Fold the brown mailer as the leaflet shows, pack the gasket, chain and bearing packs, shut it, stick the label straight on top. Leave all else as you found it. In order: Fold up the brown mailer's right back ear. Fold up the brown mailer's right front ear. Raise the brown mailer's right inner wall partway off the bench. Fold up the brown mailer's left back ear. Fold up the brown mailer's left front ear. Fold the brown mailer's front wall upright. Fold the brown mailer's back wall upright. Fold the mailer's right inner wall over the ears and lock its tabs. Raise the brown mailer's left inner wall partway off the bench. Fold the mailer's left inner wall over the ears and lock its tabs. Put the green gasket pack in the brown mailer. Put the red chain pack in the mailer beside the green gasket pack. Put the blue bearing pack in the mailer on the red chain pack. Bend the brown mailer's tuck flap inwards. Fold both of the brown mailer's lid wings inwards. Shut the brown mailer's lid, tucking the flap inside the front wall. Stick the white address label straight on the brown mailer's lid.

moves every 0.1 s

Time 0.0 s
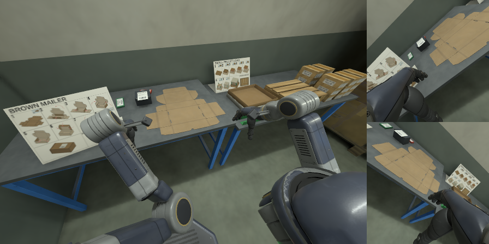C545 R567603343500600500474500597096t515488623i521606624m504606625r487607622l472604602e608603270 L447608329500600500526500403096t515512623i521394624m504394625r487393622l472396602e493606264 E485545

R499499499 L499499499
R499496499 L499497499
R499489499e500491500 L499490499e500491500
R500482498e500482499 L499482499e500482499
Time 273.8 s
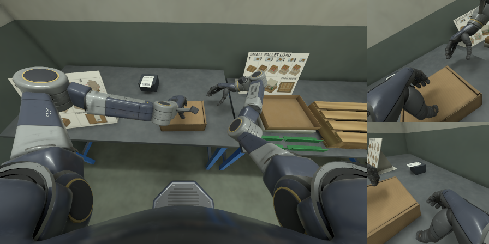C558 R546635375450581469442496582073t515503625i521592626m504591626r487591622l473592608e558602302 L501625346524595518491521403056t515488624i521418625m504416625r488416622l472416609e412557309 E500557

R500494491507492496500i500497500m500497500 L481494510506499502500i500504500m500505500r500505500l500503500
R499494490507492496500t500504500i500497500m500495500r500496500l500497501 L481494510506499502500t500496500i500505500m500505500r500505500l500504500
R499494489507492496500i500497500 L481495510506498501500t500496500i500505500m500505500r500504500l500503500e489496493
R499493489507491496500t500504500i500497500m500496500r500496500l500496500 L481495510506498501500t500496500i500505500m500505500r500505500l500504500
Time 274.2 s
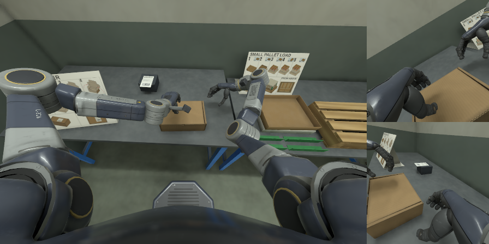C558 R547633372459587472432492573065t515507625i521588626m504586626r487587622l473589609e556604301 L492622352521594528493530405046t515483624i521424625m504421625r488423622l472421609e407555305 E500557

R500494490507491497500i500497500l500497500 L482496509506499502500t500496500i500504500m500505500r499504500l500504500
R500494490507492497500t500504500i500497500m500496500r500496500l500497500 L482497509506499502500t500496500i500505500m500505500r499505500l500505500
R500494489507492496500i500497500 L482497510506499502500t500496500m500505500r500504500l500504500
R499494489507492496500t500504500i500496500m500496500r500497500l500497500 L481498511507499502500t500496500i500504500m500505500r500504500l500504500e489501492
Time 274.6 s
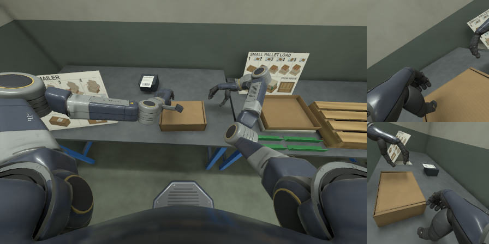C558 R547631368468592478423488563057t515511625i521584626m504582626r487582622l473585609e555607299 L484621357518591536493538408035t515479624i521429625m504428625r487428622l472427609e402555302 E500557

R499495489506492497500i500496500 L476500513508498502500t500496500m500504500r500503500e489503491
R500494490506492497500t500504500i500496500m500496500r500496500l500496500 L471502516509498503500i500502500m500501500e485507488
R500494490507492496500i500496500e500503500 L465506520511498503500m500501500e484514485
R500495489507492496500t500504500i500498500r500496500l500496500e496504497 L460510523513497503500t500497500i500502500m500501500e483520483
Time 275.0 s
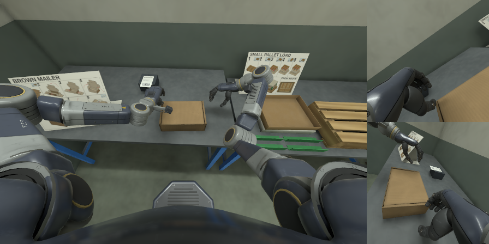C558 R547629364475596484415487551048t515516625i521579626m504578626r488579622l473581609e554609297 L470623366512585550494551414029t516475624i521432625m504431625r487431622l472429609e395558296 E500557

R500494489507492496500t500502500i500497500m500498500 L459513524514497504500t499500500i500499500e486524483
R500494489507492496500t500502500r500496500l499497500 L460516524514497504500i500499500e490529484
R500494490507492497500t500504499i500497499m500497499 L462517527514497503500e494531486
R500495490507492497500t500501500i500497500m500498500r500496500l500496500 L465519530514498502500e499531490
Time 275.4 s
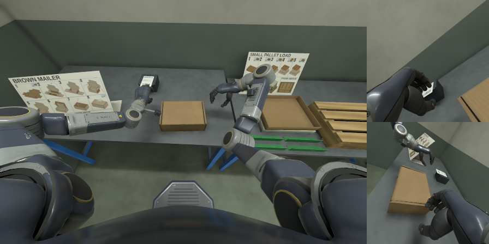C558 R548626360482598492409487539041t515519624i521576625m504576625r488574622l472577609e553611295 L452630379506573568495568427029t515475624i521431625m504431625r487431622l472429609e390570289 E500557

R500495489507492496500t500504500i500497500l500497500 L468520532513499500500e504531494
R501495489506492496500t500502500i500497500m500497500r500497500l500497500 L470521534513500499500e510535496
R501494489506492497500t500501500m500498500l500498500e506504495 L472521535513500499500e516539498
R501495490506493497500t500503500i500497500l500498500e511506493 L475520532512500499500e521535504
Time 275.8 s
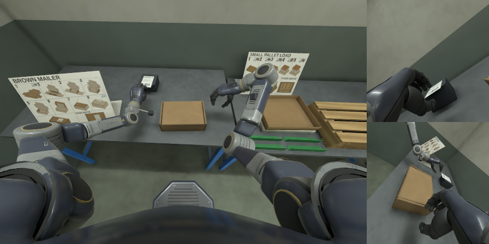C558 R548624356489599501404489527037t515521624i521573625m505573625r488571622l472573609e554613292 L439639395506560580496580441029t515475624i521431625m504431625r487431622l472429609e394585287 E500557

R501497494504496498500t500502500i500497500m499497500e509504495 L485512519507500500500e516520505
Rt500503500i500498500m500498500 L496502505503500500500
Rt500501500i500499500m500498500
R500500498t500504500i500498500 L501498499
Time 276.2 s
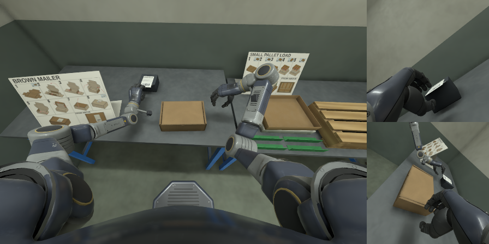C558 R548624355490599503404490524032t515524624i521570625m504571625r488571622l472572609e556615291 L436641398506556583496583444029t515475624i521431625m504431625r487431622l472429609e398590287 E500557

Rt499500500i500499500 L501499502r500502500l500502500
Rt500499500 L501501513t501495499i500502500m500501500
L502502523500501500500t500497500i500503500m500503500r500502500l500502500
L503502523t501493498i500504499m500502499
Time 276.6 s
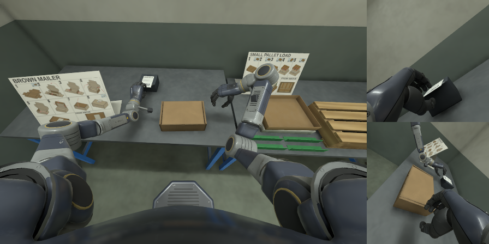C558 R548624355490599503404490524031t515524624i521569625m504570625r488571622l472572609e556615291 L437642404507556583496583444025t515472624i521433625m504433625r487433622l472430609e402591292 E500557

L502499518t500499500i500503500m500503500r500502500l500502500
L502498515t500497500i500502500m500501500
L501498513t501490498i500505499m500503500
L501499508t500499500i500501500m500501500
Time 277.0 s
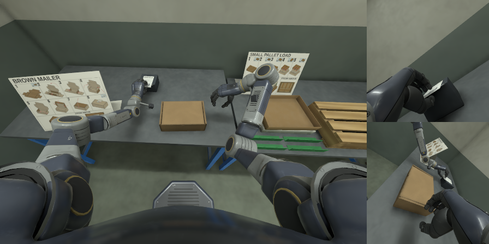C558 R548624355490599503404490524031t515523624i521569625m504570625r488571622l472572609e556615291 L437642412507556583495583444013t516465623i521438624m504436625r487435622l472432609e408590297 E500557

Lt499504501i500498500
Li500497501
Lt500501501i500501500m500502500r500503500l500503500
Lt500495499m500501500
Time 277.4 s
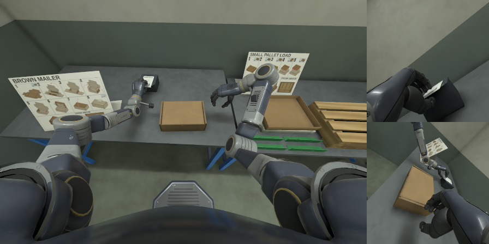C558 R548624355490599502404490524031t515523624i521569625m504570625r488571622l472572609e556615291 L437642412507556583495583444018t515470624i521436625m504437625r487436622l472434609e409591297 E500557

Lt500498500i500502500m500501500
Lt500494499i500503500m500501500
Lt500500501i500502500m500503500r500503500l501503500
Lt500497500m500501500
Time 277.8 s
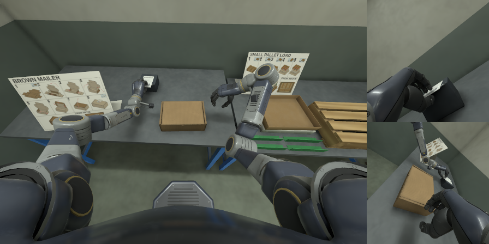C558 R548624355490599502404490524031t515523624i521569625m504570625r488571622l472572609e556615291 L437642412507556583495583444011t515466624i521439625m504439625r487439622l473437609e409591297 E500557

Lt501489496i500506498m500504499r500502500l500502500
Lt500497499i500501500m500501500
Lt501493498i500503499m500502499r500502500l500503500
Lt500506502i500498501m500499501r500504500l500504500
